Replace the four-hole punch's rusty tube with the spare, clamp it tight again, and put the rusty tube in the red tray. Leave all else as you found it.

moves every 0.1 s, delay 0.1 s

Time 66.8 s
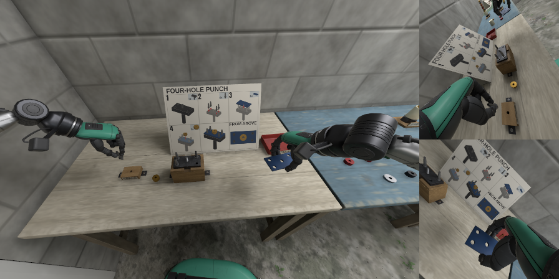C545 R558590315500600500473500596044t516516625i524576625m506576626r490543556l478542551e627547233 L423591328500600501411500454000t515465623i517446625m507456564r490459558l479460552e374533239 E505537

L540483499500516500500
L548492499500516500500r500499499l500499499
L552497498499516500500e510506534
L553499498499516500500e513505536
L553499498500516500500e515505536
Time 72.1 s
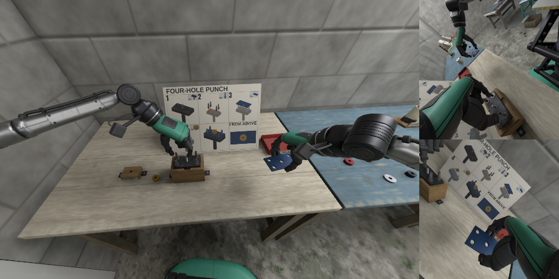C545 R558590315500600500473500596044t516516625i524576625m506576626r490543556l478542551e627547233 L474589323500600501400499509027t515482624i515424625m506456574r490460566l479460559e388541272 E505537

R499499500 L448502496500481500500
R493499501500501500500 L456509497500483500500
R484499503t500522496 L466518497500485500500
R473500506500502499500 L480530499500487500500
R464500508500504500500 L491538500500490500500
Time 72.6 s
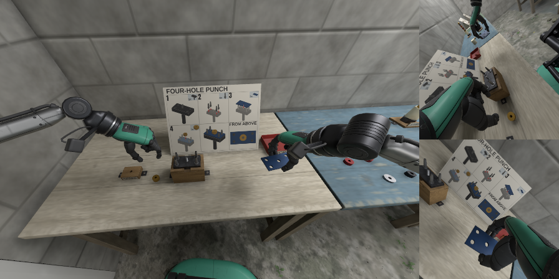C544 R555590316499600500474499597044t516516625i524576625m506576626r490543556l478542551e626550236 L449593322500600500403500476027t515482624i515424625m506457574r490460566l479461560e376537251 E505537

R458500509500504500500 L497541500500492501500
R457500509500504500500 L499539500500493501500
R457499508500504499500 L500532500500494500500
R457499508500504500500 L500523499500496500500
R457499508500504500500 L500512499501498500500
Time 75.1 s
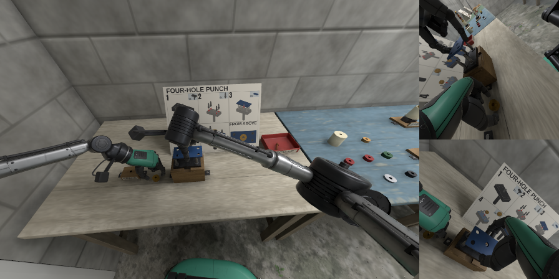C545 R481591327499600501492499600044t515516625i524576625m506576626r490543556l478542551e564569283 L447622322500600500403500474027t515482624i515424625m506457574r490460566l479461560e378543254 E505537

R497511500 L501507499t500495500i500505500
R499510500 L501502500t500495500i500505500
R500509500 Lt500495500i500505500
R501509500 Lt500496500i500505500
R501509499t501520496i499490498m500491497 Lt500496500i500505500
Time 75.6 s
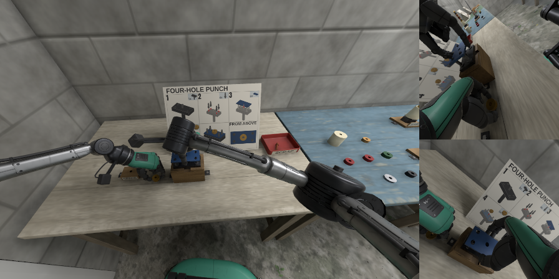C545 R479597327498600501492498600044t515516625i524576625m506576626r490543556l478542551e563571282 L447624322500600500403500474017t515476625i515430626m506457574r490460566l479461560e379544255 E505537

R500509499e503500499 Lt500495500i500505500
R500508500 Lt500495500i500505500
R500507500 Lt500499499i500502499
R500505499 Lt500492498i501508498m500500499r500500499l500500499
Lt501485495i502515495m500500497r500500497l501500497
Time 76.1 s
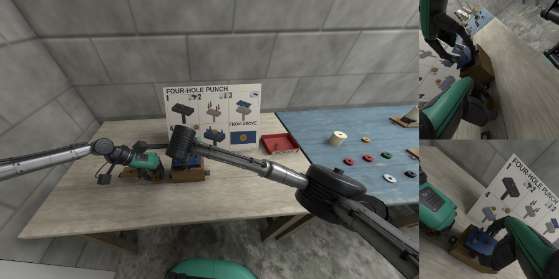C545 R479602327498600501492498600044t515516624i524575625m507576625r490543556l478542551e564572281 L447624322500600500403500474012t515473625i515434626m506457574r490460566l479461560e379544255 E505537

L500495500t502481494i503518494
L500491500m500500497r500500497l501499497
L500489500i503518494m500500497r500500497
L500489500m500500497r500500497l500500498
Lm500500497r500500497l500500498
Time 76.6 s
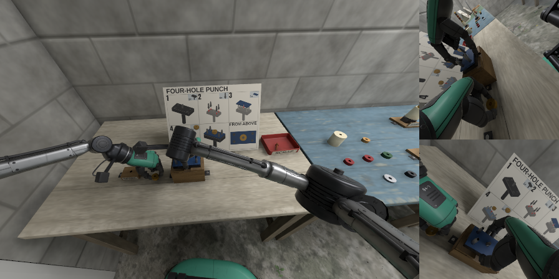C545 R479602327498600501492498600044t515516624i524576625m507576625r490543556l478542551e564572281 L447621322500600500403500474010t515471624i516436625m507457569r490460561l479460555e378543255 E505537

L500497500
Lm500500497r500499497l500499498
hold
R500500500t501515498i499493499m500493499 Lm500500497l500499498
Rt500505500i500497500m500498500 Lm500499498r499499498
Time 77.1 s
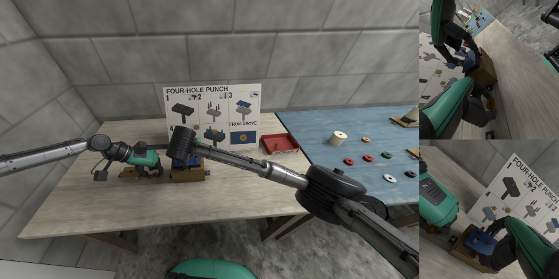C545 R479602327498600501492498600045t515516624i524576625m507576625r490543556l478542551e564572281 L447620322500600500403500474010t515471624i516436625m507457565r490459558l479460552e378542254 E505537

Rt500499500i500501500m500501500
Rt500499500i500501500
Rt500499500i500502500m500502500
Rt500498500i500502500m500502500
Rt500495500i500505500m500506500r500499501l500499501
Ri500505500r500499502l500500503
Rt500498500r500498506l500498505
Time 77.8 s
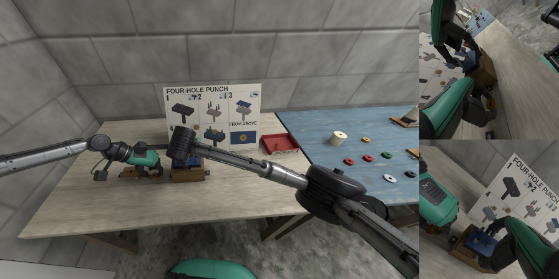C545 R479602327498600501492498600055t515511625i524581626m507582626r490543556l478541552e564573281 L447620322500600500403500474010t515471624i516436625m507456564r490458556l478459551e378542254 E505537

Rr500499504l500499503
R500498500t500498500i500503500m500503500r500497504l501498504
R500493500t500497500i500504500m500504500r500498504
R500486500l501499503
R500478500 Lt503482495i502518494m500499499r500499500l500499500
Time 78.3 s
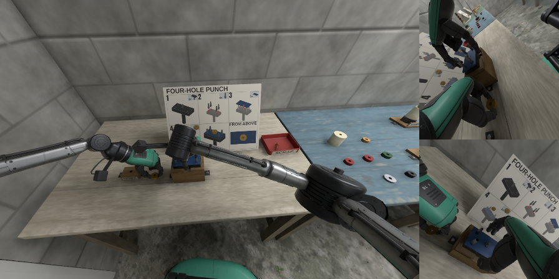C545 R479601327498600501492498600064t515508625i524586626m507587625r490539564l479539558e564572281 L447620322500600500403500474010t515471624i516436625m507456564r490458556l478459551e378542254 E505537

R503474500500499500500r500501501
R515475499500497500500r500501501
R530479500500496499500r500501501 L500498500
R542486501500494499500 L501491500
R549492501499493500500e548497489 L501481500500501500500
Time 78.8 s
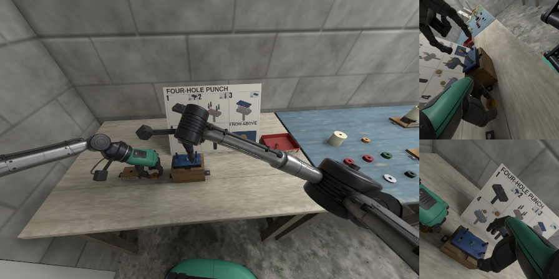C545 R488589327499600502487498599065t515507625i524587626m507587625r490540565l479539559e569569283 L447619322500600500403500474011t516471624i516436625m507455563r490457556l478458551e378542254 E505537

R551495500499492500500e551496484 L500471499500503500500
R551495500499492500500e548495480 L500464499500503500500
R550495500499492500500e546494476 L500461500500503500500
R550495500499493499500 L501461500499504500500
R550495500500493499500 L506462501499504500500
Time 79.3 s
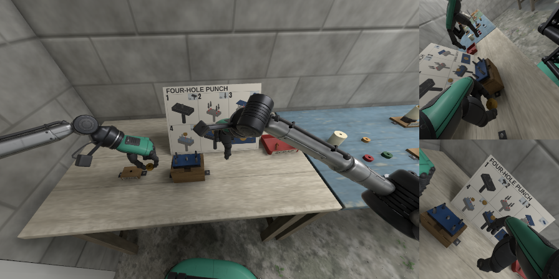C545 R514586327499600501473499596065t515507625i524587626m507587625r490540566l479539559e594567273 L447602322500600500402500479011t516471624i515436625m507455563r490457556l478458551e377539252 E505537

R550495500500493500500 L512465503500504500500
R548495501499493500500 L524473505500504500500
R543496501499493500500 L536482506500505500500
R533497501499495500500 L543492508500504500500
R522498500500497500500 L545498509500504500500e519505535
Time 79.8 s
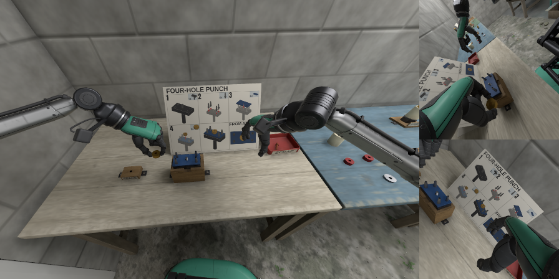C545 R539584327499600500461500592065t515507625i524587626m507587625r490540566l479539559e613561257 L459588324500600500401500487011t516471624i515436625m507455563r490457556l478458551e379538259 E505537

R511499500 L544499509500504500500e521502535
L541500507500503500500
L530507505500502500500
L518512503
L508515500
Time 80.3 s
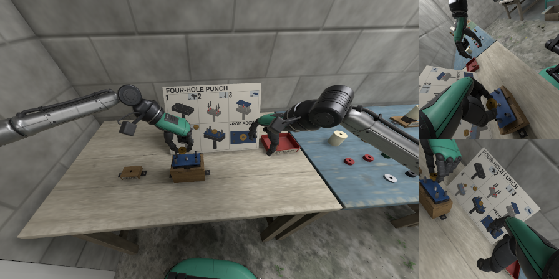C545 R543583327499600500459499591065t515507625i524587626m507587625r490540566l479539559e617559253 L479590327499600499400499493011t516471624i515436625m507455563r490457556l478458551e390541275 E505537

L502513499
hold
hold
L500500500
L500500500
hold
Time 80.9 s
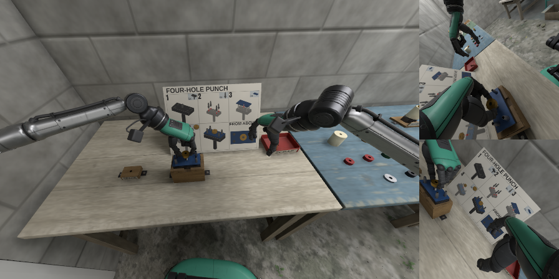C545 R543583327499600500460500591065t515507625i524587626m507587625r490540566l479539559e617559253 L480594327500600500400500492011t516471624i515436625m507455563r490457556l478458551e391543276 E505537

L500501500t501483495
L500504500
L500506500
L500505500
L500503500
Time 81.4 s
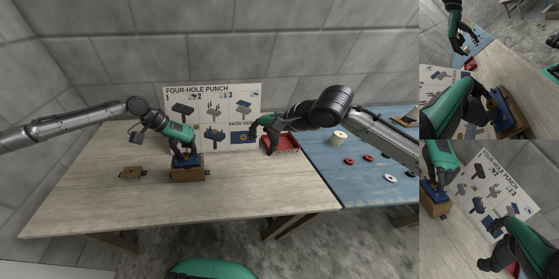C545 R543583327499600500460500591065t515507625i524587626m507587625r490540566l479539559e617559253 L480596328500600500400500493011t516471624i515436625m507455563r490457556l478458551e391543276 E505537

hold
hold
hold
L500501500t502480493i503521492
L500502500500497500500t502479493i503522492
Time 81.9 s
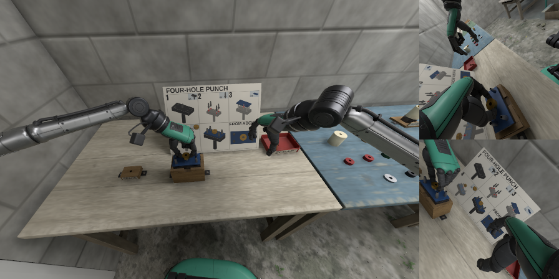C545 R543583327499600500460500591065t515507625i524587626m507587625r490540566l479539559e617559253 L480597328500600500400500492011t516471624i515436625m507455563r490457556l478458551e391544276 E505537

L500502500500481500500t502478493
L499501500500464500500
L499500500500456500500
L499500500500455500500e496506492
L499500501501462500500t506487497i502514496e500513496
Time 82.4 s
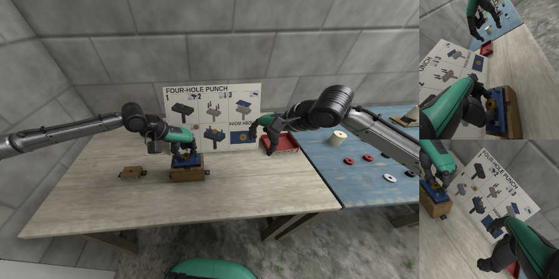C545 R543583327499600500459499591065t515507625i524587626m507587625r490540566l479539559e617559253 L481597327500600499417499445010t508470624i515436625m507455563r490457556l478458551e388542272 E505537

L498500501501478500500t505498500i500502500
Lt503502500i500498500
Lt502503500i500497500
Lt502503500i500497500
Lt501503500i500497500
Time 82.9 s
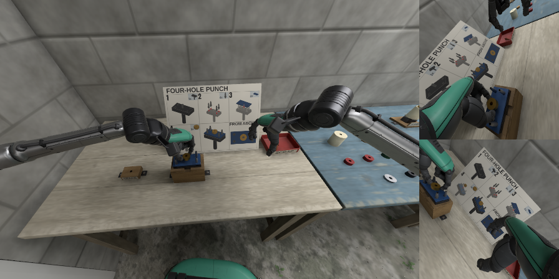C545 R543583327499600500460500591065t515507625i524587626m507587625r490540566l479539559e617559253 L480597328500600500435500424013t510473624i515434625m507455563r490457556l478458551e388546271 E505537

Lt502507500i500494500m500501503r500501502l500501502
Lt503506500m500502507r500503503
Lm500502507r500502506l501502505
Lt502501500m500500506l501501504
L500499500500499500500m500500505l500500503
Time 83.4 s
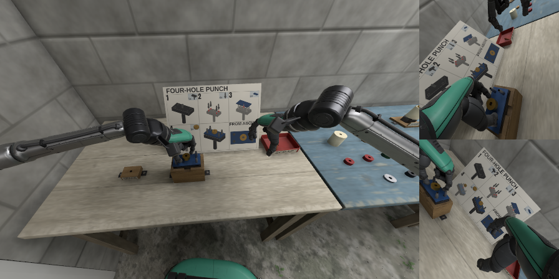C545 R543583327499600500460500591065t515507625i524587626m507587625r490540566l479539559e617559253 L480597328500600500434500424022t514480624i515428625m507457570r490460561l478460555e388546271 E505537

L500498500500497500500t501500501r500500502l500500502
L500498500500489500500r500500502
L500499499500471501500r500500502l501500501
L501500499500456501500r500500502l501500501
L501500500500450500500
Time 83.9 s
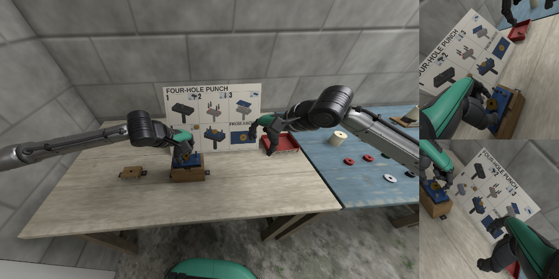C545 R543583327499600500460500591065t515507625i524587626m507587625r490540566l479539559e617559253 L480597328500600500459499409023t515480625i515428625m507457574r490460565l479460558e389547273 E505537

L497499500500457500500l500501501
L487499499501475501500
L482500494
L487500483
L497499480
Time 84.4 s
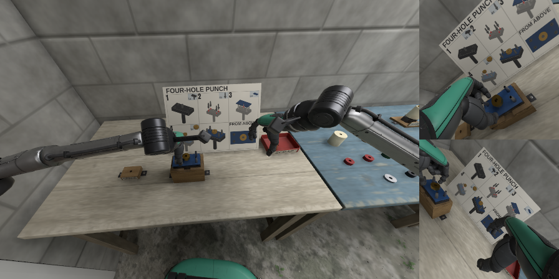C545 R543583327499600500459500591065t515507625i524587626m507587625r490540566l479539559e617559253 L475597326500600500507500400023t515480625i515427625m507457574r490460566l478461559e395551277 E505537

L507500489
L513500501e510500511
L516500507
L519500506
L521500499
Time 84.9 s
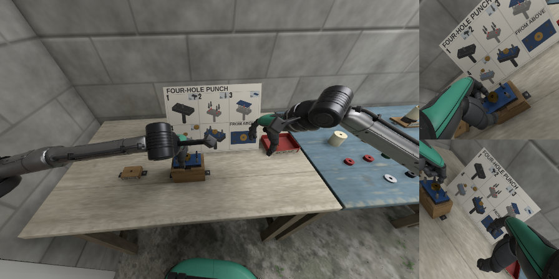C545 R543583327499600500460500591065t515507625i524587626m507587625r490540566l479539559e617559253 L480597324500600500508500400025t515480625i514424625m507457574r490460566l478461559e397552279 E505537

L519500503i502505500
L511500525i502508500
L501499537
L493499523i500501500
L488500504i499499500
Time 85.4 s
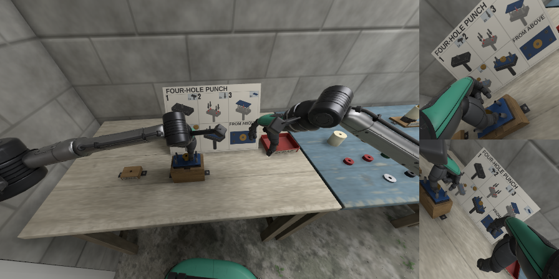C545 R543583327499600500460499591065t515507625i524587626m507587625r490540566l479539559e617559253 L485597333500600500507500400023t515480625i516429626m507457574r490460566l478461559e404553285 E505537

L484500494
L480500494500500500500t495498499
L477500500t491498499e483492487
L478500497t488496499
L485500476t487489499
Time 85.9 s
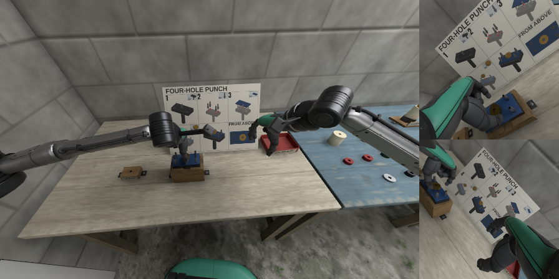C544 R543583327499600500460499591065t515507625i524587626m507587625r490540566l479539559e616559253 L477597332500600500507500400031t520488625i515428626m507457574r490460566l478461559e397552281 E505537

L497501463t494491499
L507500476t500499500
L513499496t503502501
L516500506t504502501
L518500506i501500500
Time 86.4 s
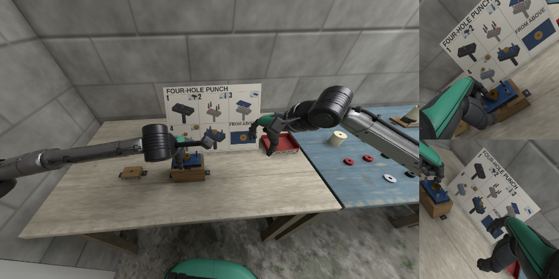C544 R543583327499600500460499591065t515507625i524587626m507587625r490540566l479539559e617559253 L478597323500600500508500400022t513479624i514426626m507457574r490460566l478461559e395552278 E505537

L521500499t501500500
L519499503i502506499e515501513
L512499525i502509499e513497512
L502499537i501507499
L493500523i500501500
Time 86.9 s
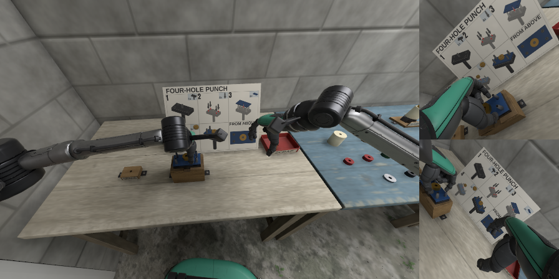C544 R543583327499600500460499591065t515507625i524587626m507587625r490540566l479539559e616559253 L485597331500600500507500400022t515479625i515428625m507457574r490460566l478461559e403553285 E505537

L487500504i499498501
L483499494
L480500494i500499500
L477500500t490500499
L478500497t488497499
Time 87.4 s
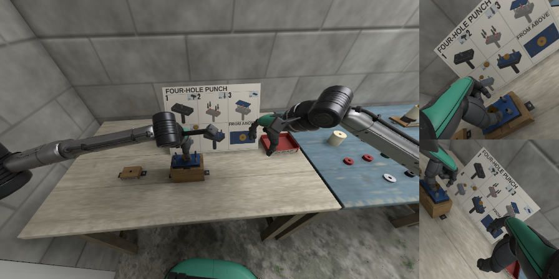C545 R543583327499600500460499591065t515507625i524587626m507587625r490540566l479539559e616559253 L479597332500600500507500400028t525485625i515427626m507457574r490460566l478461559e399552282 E505537

L485500476t487490498
L497501463t495492499
L507500476t501498500e500500500
L513500495
L516500507t503501501
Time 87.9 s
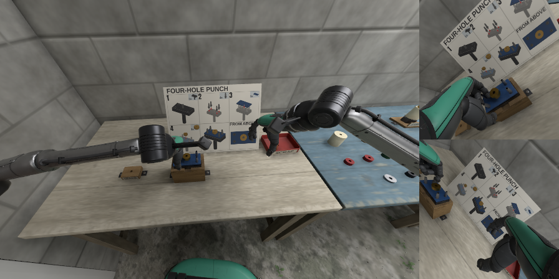C544 R543583327499600500460500591065t515507625i524587626m507587625r490540566l479539559e617559253 L477597322500600500507500400021t513478624i515427625m507457574r490460566l478461559e394552277 E505537

L518500507
L522500499
L520499502i502506500
L511499524i502509500
L501499537
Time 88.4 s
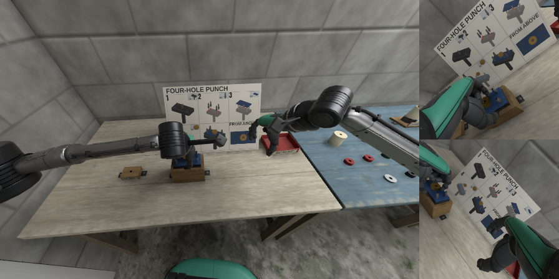C545 R543583327499600500460500591065t515507625i524587626m507587625r490540566l479539559e617559253 L485597325500600500507500400023t515479625i515426626m507457574r490460566l478461559e402554283 E505537

L492500524i500501500
L487500504i499498500e490494494
L483500494
L481500494t495499499
L478500500t490500499
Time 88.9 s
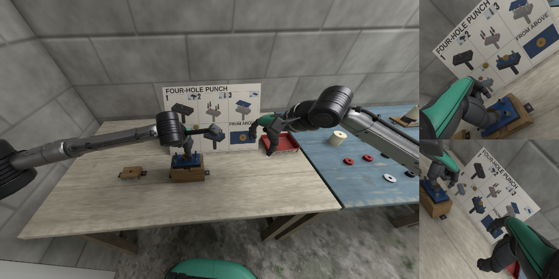C545 R543584327499600500459499591065t515507625i524587626m507587625r490540566l479539559e616559253 L481597332501600500507500400023t525480625i515427626m507457574r490460566l478461559e400552283 E505537

L478501497
L484501476t487490499
L496500463t493490499
L507499476t500498500
L514500495t504501501
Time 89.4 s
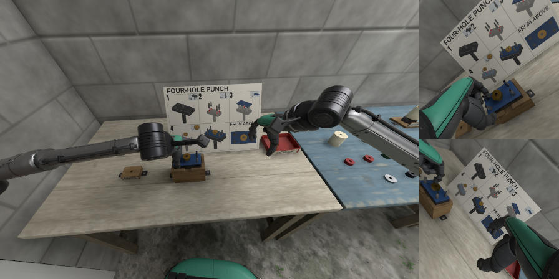C545 R543583327499600500459500591065t515507625i524587626m507587625r490540566l479539559e617559253 L476597322500600500507500400021t510477624i515427626m507457574r490460566l478461559e394551276 E505537

L516501506
L518500506t502501500
L523500499e518503516
L522500493i502506499e517502514
R501499499500500500500 L513499494i502509499
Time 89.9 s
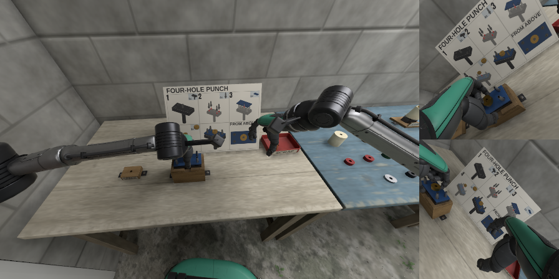C545 R543583327499600500460500591065t515507625i524587626m507587625r490540566l479539559e617559252 L484597323500600500508500400025t515479624i514421626m507457574r490460566l478461559e401553282 E505537

L504499497i502508499
Li500501500
Li499498500
hold
L500500501
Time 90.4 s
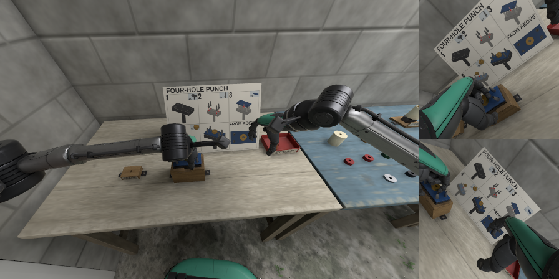C545 R543583327499600500460500591065t515507625i524587626m507587625r490540566l479539559e617559253 L486597322500600500507500400022t515479624i515428625m507457574r490460566l478461559e403554284 E505537

L499500519
L498500540
L494499534
L490499512
L486499497
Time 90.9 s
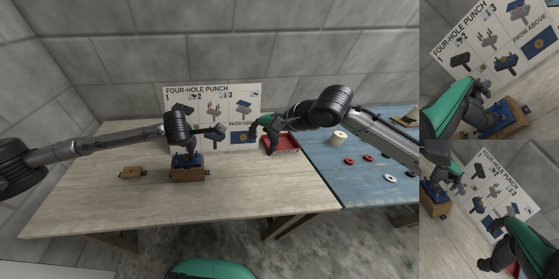C545 R543583327499600500460500591065t515507625i524587626m507587625r490540566l479539559e617559253 L485597333500600499507499400024t516481624i515427625m507457574r490460566l478461559e404553285 E505537

L482499492
L479500496t493499500
L477501502t489499500
L482501488t487493499e484493487
L492500466t491488498
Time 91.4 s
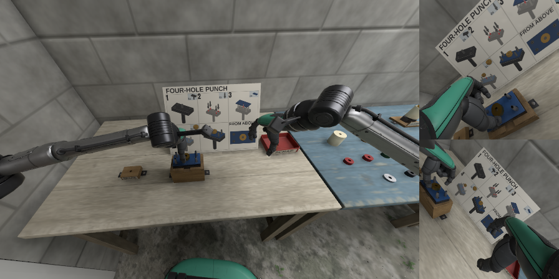C545 R543583327499600500460500591065t515507625i524587626m507587625r490540566l479539559e616559253 L476598332500600500508500400029t515486625i515427625m507457574r490460566l478461559e397552280 E505537

R500500500 L503499467t499495499
L510499486t503500500
L515500502t504502501
L517500508
L521500503
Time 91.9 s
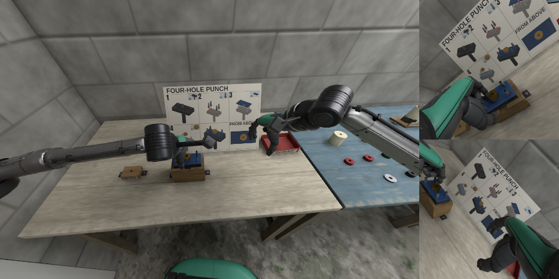C545 R543583327499600500460500591065t515507625i524587626m507587625r490540566l479539559e617559253 L479598323500600500508500400024t514479624i513423625m507457574r490460566l478461559e396552279 E505537

L522500497i502506500
L516499512i503508500
L507499535i502509500e512497510
L496499533i500502500
L489500513i499499500
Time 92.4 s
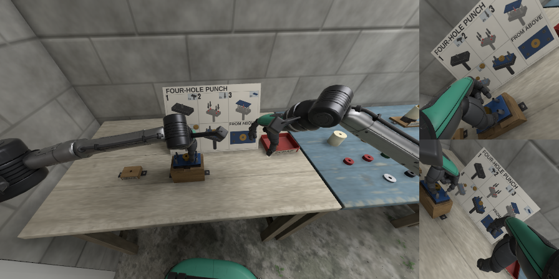C544 R543583327499600500460500591065t515507625i524587626m507587625r490540566l479539559e616559253 L486598333500600500507500400022t515480625i516429625m507457574r490460566l478461559e404554285 E505537

L486500497i499498500
L483500492
L480501496
L477501502t489499499
L481501488t488494499
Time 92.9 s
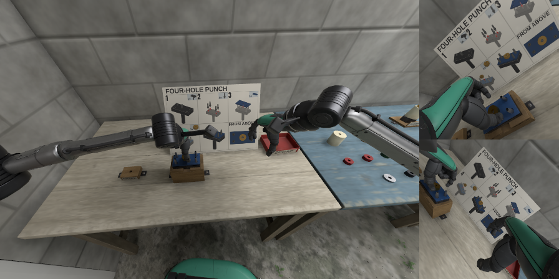C544 R543583327499600500460500591065t515507625i524587626m507587625r490540566l479539559e616559253 L479598332500600500507500400030t523487625i515428625m507457574r490460566l478461559e398553282 E505537

L490500466t489488498
L502500467t498494499
L510499486t502499500e505500505
L516500502t504501501
L517500508
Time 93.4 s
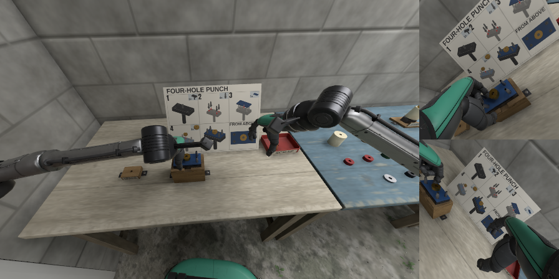C544 R543583327499600500460500591065t515507625i524587626m507587625r490540566l479539559e617559253 L477598322500600500508500400021t513478624i514427625m507457574r490460566l478461559e395552278 E505537

L521500503
L522499497i502505500
L516499512i502508499
L506500535i502509499
L496500533i500502500
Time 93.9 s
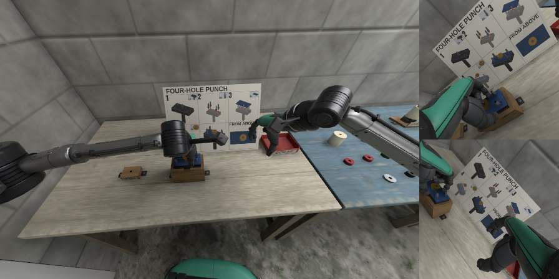C544 R543584327499600500460500591065t515507625i524587626m507587625r490540566l479539559e616559253 L486598328500600500507500400022t515479624i515428625m507457574r490460566l478461559e402555284 E505537

L489500513i500499500e493494497
L486500497i499498500
L483500492
L480500496t493500499
L477500502t488501499
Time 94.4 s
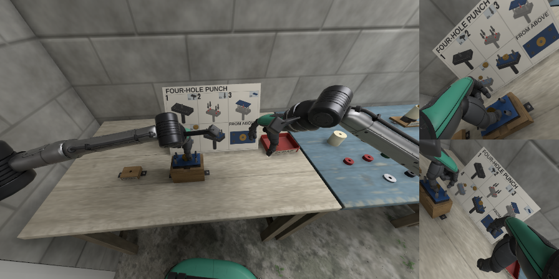C545 R543583327499600500460500591065t515507625i524587626m507587625r490540566l479539559e616559253 L481598332501600500507500400023t526480625i515428625m507457574r490460566l478461559e400553283 E505537

L480500487t487497499
L489500465t487489499
L502501467t497494500
L510500487t502498500
L515500502t504500500
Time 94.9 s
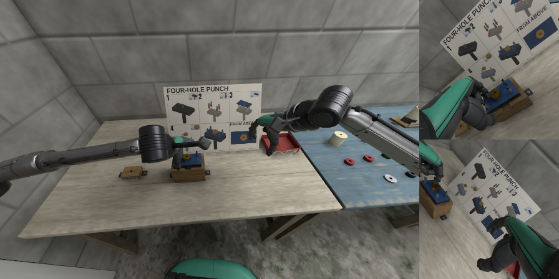C545 R543583327499600500460500591065t515507625i524587626m507587625r490540566l479539559e617559253 L477598322500600500507500400021t511478624i515427625m507457574r490460566l478461559e394552276 E505537

L517500508
L521500503e517502515
L522500497i502505500
L516500512i502507500
L507500535i502509500
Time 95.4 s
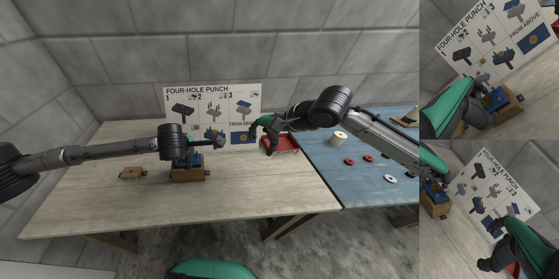C545 R543584327499600500460500591065t515507625i524587626m507587625r490540566l479539559e617559253 L485598324500600500507500400023t515479624i515424626m507457574r490460566l478461559e401554283 E505537

L496499533i500502500
L489499513
L485500497i499498500
L482500492
L480500496t493500501i500499500
